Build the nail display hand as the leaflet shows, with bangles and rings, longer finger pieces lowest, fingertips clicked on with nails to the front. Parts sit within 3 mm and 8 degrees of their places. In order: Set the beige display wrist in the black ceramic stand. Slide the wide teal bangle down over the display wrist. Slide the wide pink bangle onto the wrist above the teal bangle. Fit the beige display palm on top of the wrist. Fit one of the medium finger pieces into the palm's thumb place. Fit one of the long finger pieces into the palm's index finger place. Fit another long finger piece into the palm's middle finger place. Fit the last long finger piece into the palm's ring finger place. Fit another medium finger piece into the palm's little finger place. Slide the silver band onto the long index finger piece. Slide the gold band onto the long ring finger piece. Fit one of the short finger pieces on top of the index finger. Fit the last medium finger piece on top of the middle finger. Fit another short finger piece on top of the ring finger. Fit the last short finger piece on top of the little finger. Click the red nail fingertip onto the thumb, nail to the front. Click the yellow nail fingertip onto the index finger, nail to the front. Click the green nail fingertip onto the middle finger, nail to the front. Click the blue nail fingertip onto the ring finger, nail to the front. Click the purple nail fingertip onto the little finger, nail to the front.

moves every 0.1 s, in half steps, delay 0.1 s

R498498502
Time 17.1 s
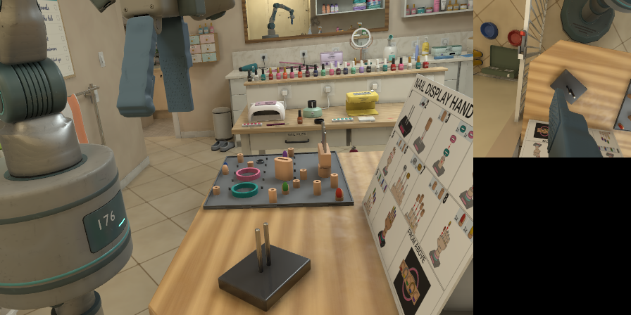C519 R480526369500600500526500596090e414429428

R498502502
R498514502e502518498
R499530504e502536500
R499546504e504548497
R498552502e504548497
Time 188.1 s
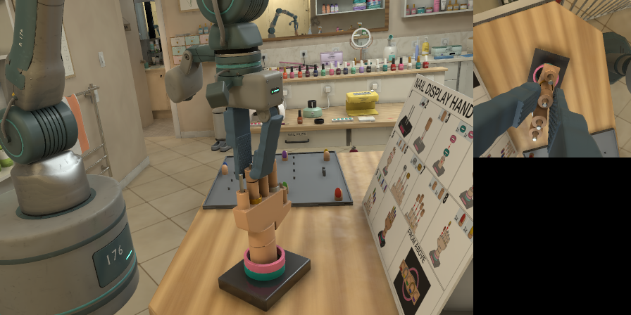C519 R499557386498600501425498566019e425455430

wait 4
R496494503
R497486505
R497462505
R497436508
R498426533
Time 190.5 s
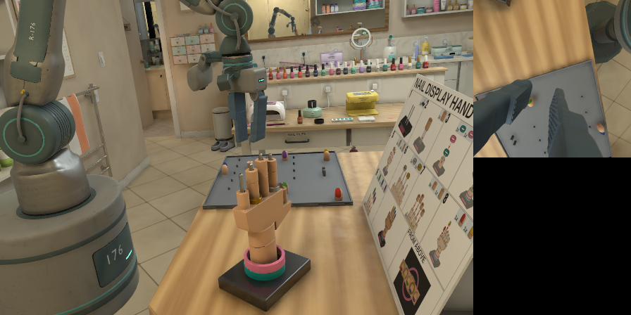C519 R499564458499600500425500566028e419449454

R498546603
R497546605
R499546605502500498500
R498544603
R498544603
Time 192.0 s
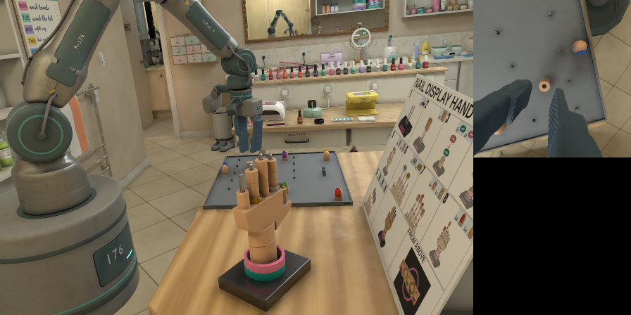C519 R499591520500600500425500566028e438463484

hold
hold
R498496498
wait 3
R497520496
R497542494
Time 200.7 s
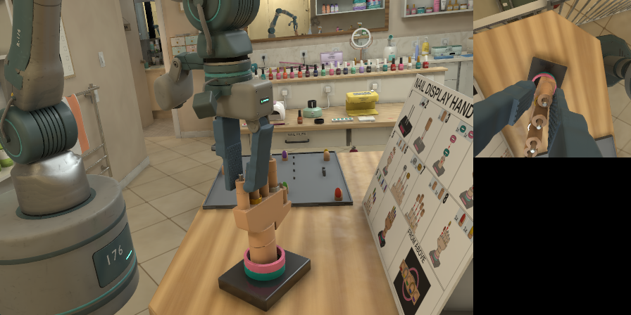C519 R495559382498600501425498566024e424455428

R501436508500502500500
R516422526500512500500
R534428552500524500505
R553456575500532500500
R563484588500534500500
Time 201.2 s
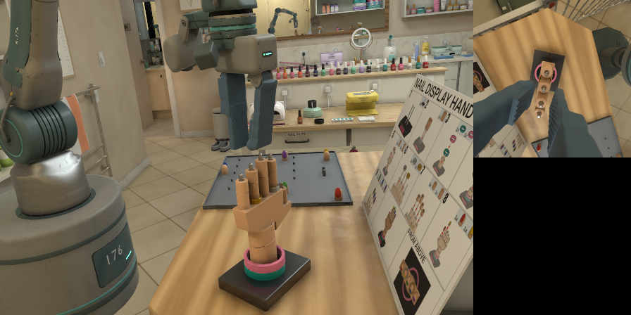C519 R500544388499600501433498574029e422453432

R565508590500536500500
R561516586500538498500
R556524581500538498500
R553526577500538498500
R553530575502538498500
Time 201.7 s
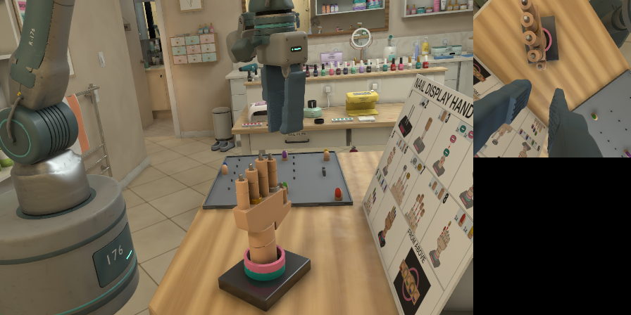C519 R516547410499600500460499592029e429455438

R551530574502538498500
R548534570502538498500
R548536568500538498500
R548540568500538498500
R548542568500538498500
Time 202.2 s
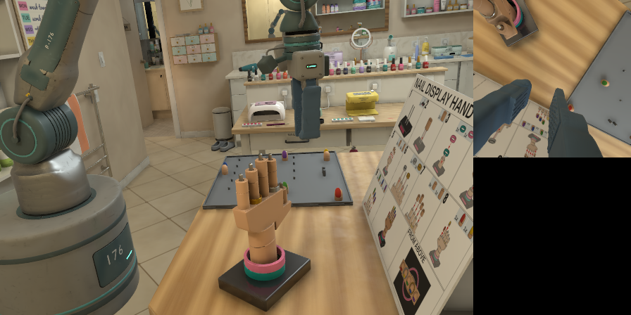C519 R529556428499600500494500600029e440460443

R548546568500538498500
R548550568502538500500
R548558570502538498500
R550564568500538498500
R545574564500536498500
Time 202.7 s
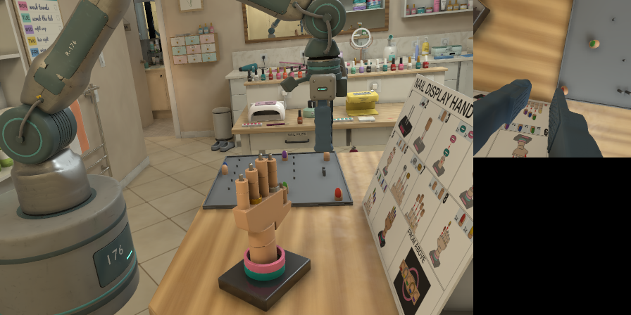C519 R542569446499600500528500596029e453469449

R540580557500532498500
R526576539500526498500
R513562522502518498500
R505534505
R500512500502502498500
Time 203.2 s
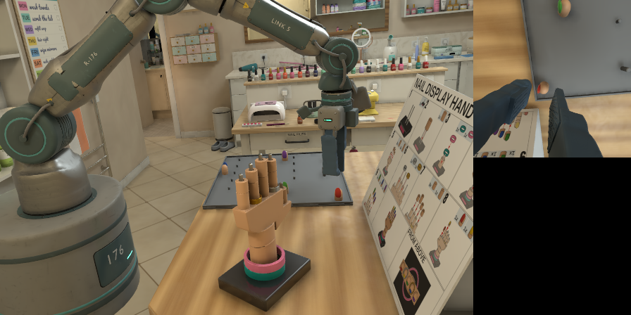C519 R550588457499600500550501587029e465481455

hold
R496496499
hold
hold
hold
R495496495
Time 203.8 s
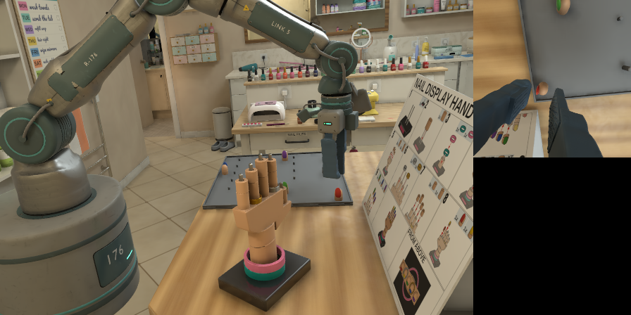C519 R550588457500600500550500587029e465481455

hold
hold
hold
R498502498500486500500
R495510497500474500500
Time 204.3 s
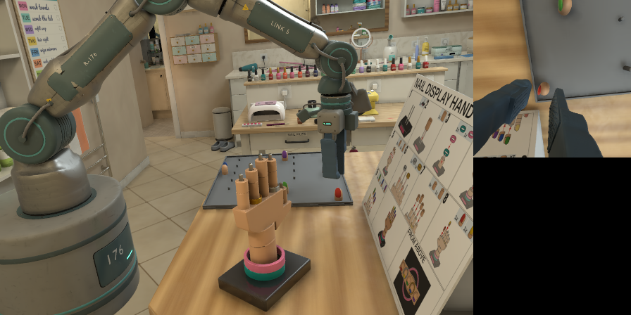C519 R550588456500600500550500587029e465481454

R495530497500478500500
R495548497500488500500
R498554498
R498544498
R496526499
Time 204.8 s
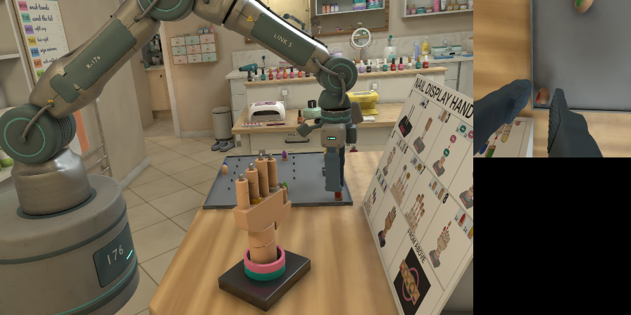C519 R550597456500600500537500593029e468485454

R495512497
hold
R495498497
R496496499500500500471
R498496498
